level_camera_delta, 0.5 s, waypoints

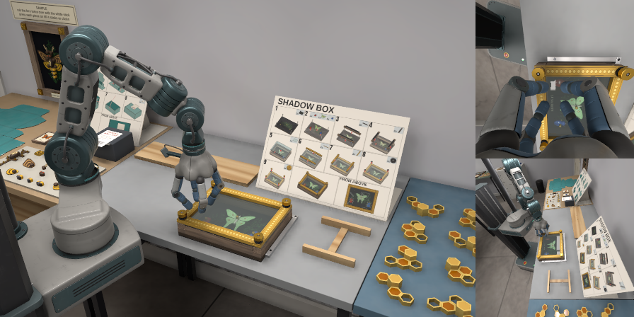R -136 744 1109, 0 100 0, 96 0 29, 37, tips 0 -28 157, 28 0 157, 0 28 157, -28 0 157. Base. Camera 846, -2 48 88, 100 4 0

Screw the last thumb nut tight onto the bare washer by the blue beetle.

R453512492500587500501t500500500i501500500m500501500r499500500 B500500500
